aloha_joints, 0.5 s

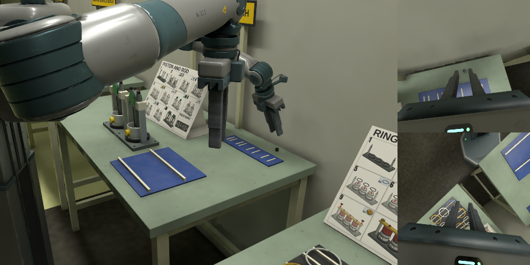R joints 106 67 -90 117 102 -99 74, 500 -380 327, 0 0 -100, 39 92 0, 26. L joints 88 22 -110 66 72 -62 77, 832 218 94, 37 16 -92, 40 -92 0, 30. Torso joints 805. Base. Camera 396 -1015 604, 10 92 -38, 100 -10 1
[1.536, 0.385, -1.923, 1.154, 1.260, -1.090, 1.337, 0.23, 1.850, 1.162, -1.577, 2.048, 1.781, -1.734, 1.300, 0.20, 0.805, 0.000, 0.000, 0.000]

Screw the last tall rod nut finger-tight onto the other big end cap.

[1.520, 0.380, -1.925, 1.140, 1.247, -1.074, 1.339, 0.23, 1.850, 1.161, -1.577, 2.047, 1.781, -1.734, 1.299, 0.20, 0.804, 0.000, 0.000, 0.000]
